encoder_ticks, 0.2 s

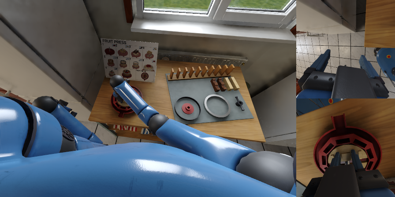R joints -50 37 61 1 -99 -125, 439 218 59, -2 -1 -100, 8 100 -1, 36. L joints 55 -3 137 0 -110 -70, 287 512 167, 23 33 -92, -21 -90 -38, 94. Torso joints 658. Base. Camera 95 8 785, 47 6 -88, 12 -99 0
1477,2471,2739,2055,918,625,36,2675,2011,3610,2047,793,1251,94,658,0,0,2048

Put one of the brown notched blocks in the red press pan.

1477,2473,2753,2055,902,625,36,2675,2011,3610,2047,793,1251,94,658,0,0,2048
